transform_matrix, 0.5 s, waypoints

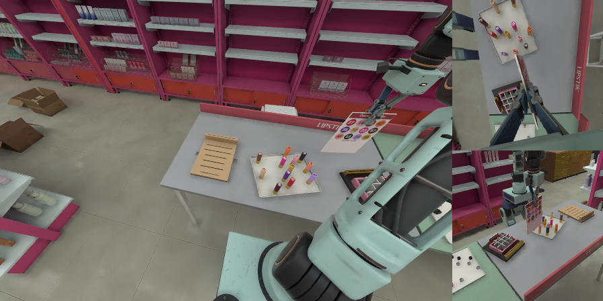R 539 -260 316, -1 3 -100, 98 21 0, 2. Base. Camera -5 152 672, 62 14 -77, 22 -98 0
matrix: -0.208 0.978 -0.006 0.539 0.978 0.208 0.035 -0.260 0.035 0.001 -0.999 0.316; gripper: 0.002
base: 0.000 0.000 0.000

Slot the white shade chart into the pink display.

matrix: -0.258 0.966 -0.007 0.527 0.965 0.258 0.036 -0.404 0.036 0.003 -0.999 0.303; gripper: 0.000
